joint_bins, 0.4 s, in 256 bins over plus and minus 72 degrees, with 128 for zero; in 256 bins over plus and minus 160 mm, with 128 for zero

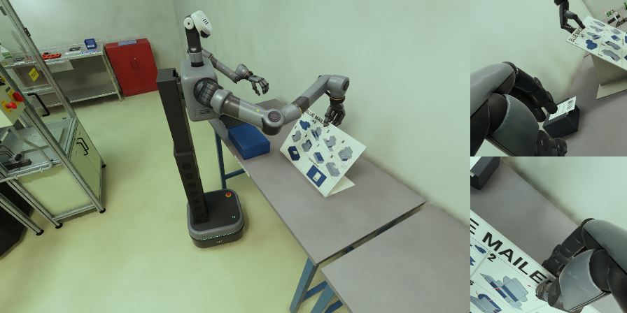R joints 55 48 -33 78 63 -96 14, 653 -287 1131, -42 -10 -90, 88 21 -43, 0, tips 17 38 123, 24 52 125, 6 52 124, -13 53 120. L joints -28 98 -5 124 6 21 63, 466 239 1112, 29 -39 -87, -56 67 -49, 32, tips 17 -23 123, 26 -71 125, 6 -71 124, -15 -72 121. Torso joints 791. Base. Camera 21 -1126 1737, 13 76 -64, 98 -21 -5

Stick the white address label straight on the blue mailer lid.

128 128 128 127 128 128 128 0 128 128 128 128 128 128 128 128 128 128 128 128 197 127 63 130 125 107 139 83 128 127 128 128 128 128 128 128 128 128 129 128 128 128 128 128
